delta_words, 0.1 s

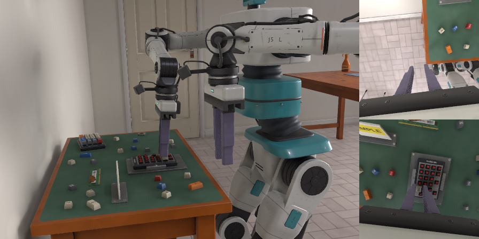R -64 349 1096, -9 100 -1, -18 0 98, 22. L 90 270 794, 0 100 0, -24 0 97, 33. Base. Camera 1181, -1 22 98, 100 4 0

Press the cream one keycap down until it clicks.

R right 5 up 6 away 1 tipaway 1 tipright 5 L right 0 B500500500
